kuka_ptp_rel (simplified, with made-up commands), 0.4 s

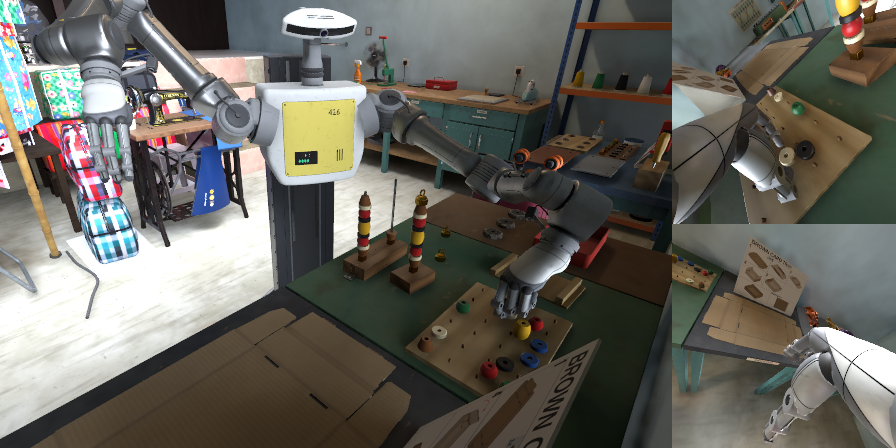R joints 30 147 -46 117 -33 34 162, 424 -473 1079, 0 0 -100, 100 0 0, 104, tips 9 -10 133, 25 112 135, 7 113 135, -11 113 131. L joints 60 35 -30 69 84 -84 -46, 759 183 817, 0 0 -100, -20 98 0, 21, tips 15 -25 122, 17 -76 123, 7 -47 80, -11 -43 71. Torso joints 582. Base. Camera 1209 -353 1305, -84 31 -44, 34 94 1

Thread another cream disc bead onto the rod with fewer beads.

R: PTP_REL {A1 -0.26, A2 -0.07, A3 0.24, A4 -0.12, A5 0.01, A6 0.01, A7 0.08}
L: PTP_REL {A1 -0.30, A2 -0.35, A3 -0.15, A4 -0.61, A5 -0.23, A6 0.42, A7 -0.61}
L: GRIP(20.8)
